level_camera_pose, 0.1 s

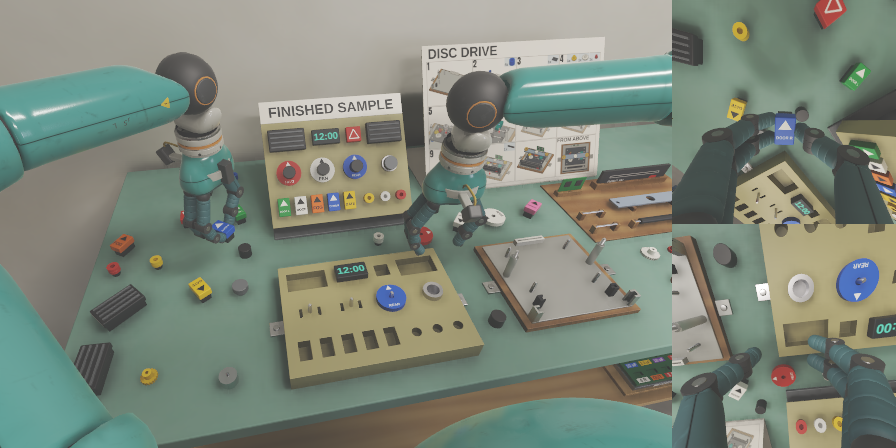R 174 439 454, 0 100 0, -99 0 -13, 51, tips 0 -34 145, 12 34 148, -12 34 147. L -180 428 469, 0 100 0, 44 0 90, 17, tips 0 18 145, 12 -16 146, -12 -16 147. Base. Camera 1319, 1 67 74, 100 -1 0
R543610363500600500401500487051t500500500i500500500m500500500 L455607367500600500544500590017t500500500i500500500m500500500 B500500500

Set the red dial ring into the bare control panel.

R542611378500600500400500494057t500496500i500502500m500503499 L468607359500600500561500579002t500490496i500508497m500508497
